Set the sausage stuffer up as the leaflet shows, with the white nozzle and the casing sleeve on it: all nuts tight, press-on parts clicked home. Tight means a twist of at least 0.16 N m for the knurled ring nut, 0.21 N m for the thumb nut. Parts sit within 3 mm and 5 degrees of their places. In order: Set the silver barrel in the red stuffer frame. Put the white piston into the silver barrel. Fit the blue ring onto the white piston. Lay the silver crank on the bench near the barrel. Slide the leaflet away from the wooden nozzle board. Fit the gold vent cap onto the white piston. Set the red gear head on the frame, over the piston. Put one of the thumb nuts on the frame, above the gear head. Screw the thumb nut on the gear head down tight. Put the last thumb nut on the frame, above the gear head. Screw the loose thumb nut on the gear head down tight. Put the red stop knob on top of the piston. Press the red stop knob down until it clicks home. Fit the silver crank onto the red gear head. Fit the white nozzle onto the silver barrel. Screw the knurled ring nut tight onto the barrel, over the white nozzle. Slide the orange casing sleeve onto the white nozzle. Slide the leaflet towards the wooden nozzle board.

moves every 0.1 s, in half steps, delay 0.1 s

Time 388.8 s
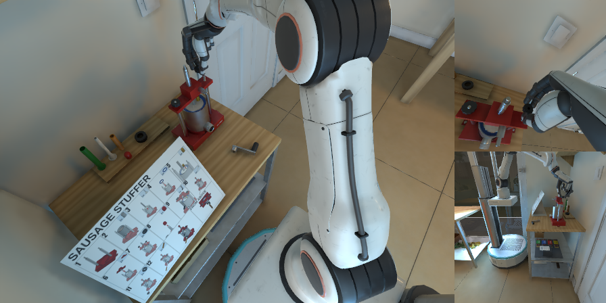C559 R465642427493599492439502579022t521545676i533587678m509589677r486560580l469560572e527543317

R516506488504490500500
R506502494
hold
hold
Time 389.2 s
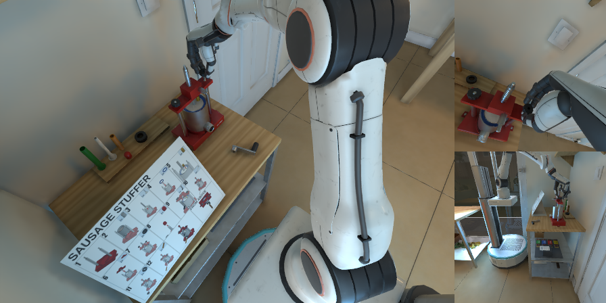C559 R469644424492600497432497573022t521545676i533587678m509588677r486560580l469560572e529541315

hold
hold
R500496496
hold
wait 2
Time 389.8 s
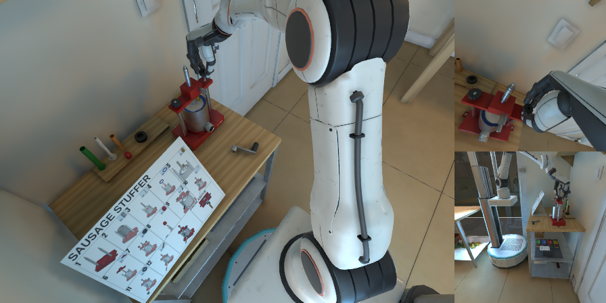C559 R469644424493600496432498574022t521545676i533587678m509588677r486560580l469560572e529541315

R501500498
R500504496503500499500
R500506496
R502506497
R504508498
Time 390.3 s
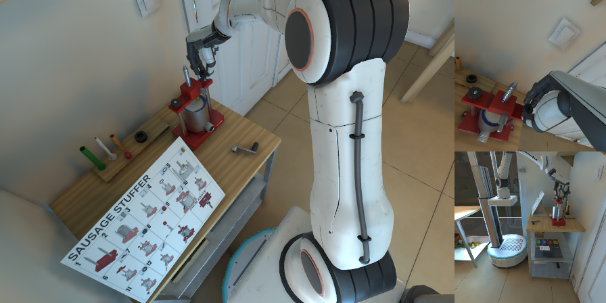C559 R469645424493600497432497573022t521545676i533587678m509588677r486560580l469560572e529541315

R502508497
R502508497
R502508497
R501508498
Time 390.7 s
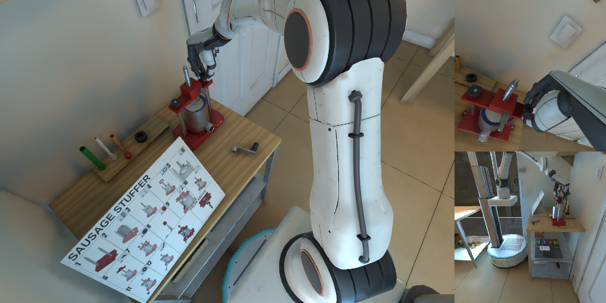C559 R469647424493600497432497574022t521545676i533588678m509589677r486560580l469560572e529541316

R501508498
R502508497
R502508497
R502496497
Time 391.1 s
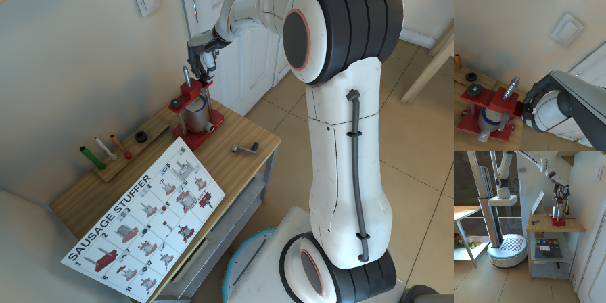C559 R469649424493600497432497573022t521545676i533588678m509589677r486560580l469560572e529542316

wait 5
R500498496
R500500496
R502504497
R502506497498500499500
R501498498500500500500
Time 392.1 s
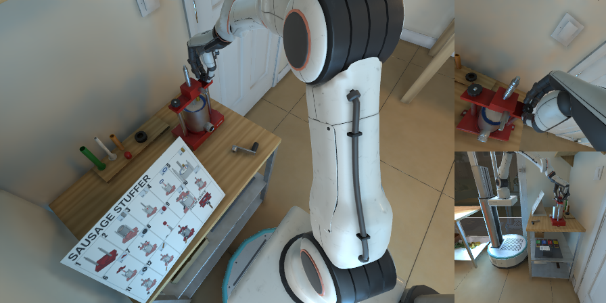C559 R469649424493600498432497574022t521545676i534588678m509589678r486560580l469560572e529542316

hold
R502498497
hold
hold
hold
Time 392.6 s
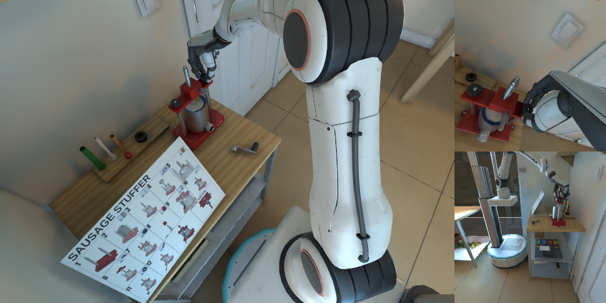C559 R469649424493600498432497574022t521545676i534588678m509589677r486560580l469560572e529542316

R500498496498514499500
R500498496498528499500
R500498496501532498500
R500498496501530498500
